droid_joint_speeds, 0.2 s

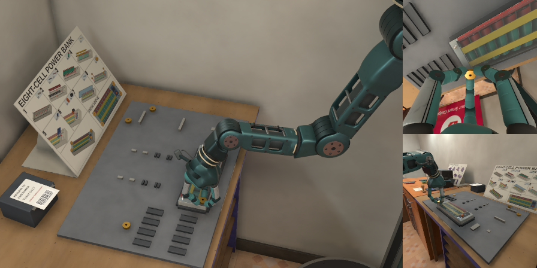R joints -21 16 86 11 -63 163, 500 182 58, 1 0 -100, -80 -59 0, 16, tips 0 -16 152, 14 8 152, -14 8 152. Torso joints 833. Base. Camera 182 1149 1267, 23 -69 -68, -95 -31 0

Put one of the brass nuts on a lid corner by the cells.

[0.18, 0.11, -0.16, 0.83, -0.35, -1.37, 0.88, 0.000, -0.027, 0.010, 0.031, 0.016, 0.013, -0.033, 0.013, 0.013, 0.000, 0.000, 0.000, 0.00]
